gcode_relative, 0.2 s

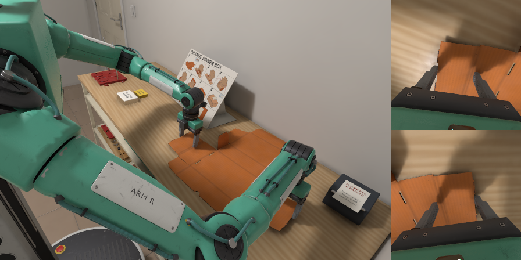R 697 -324 850, 2 -5 -100, 29 -96 6, 82. L 564 121 846, -3 6 -100, 30 -95 -6, 80. Base. Camera 209 -625 1474, 38 73 -57, 90 -43 5

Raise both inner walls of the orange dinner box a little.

T1 G91 G1 X-2.8 Y10.5 Z14.1 A-6.6 B-2.0 C0.4 S80.2
T2 G91 G1 X3.6 Y-10.7 Z13.6 A6.7 B2.0 C0.2 S78.5
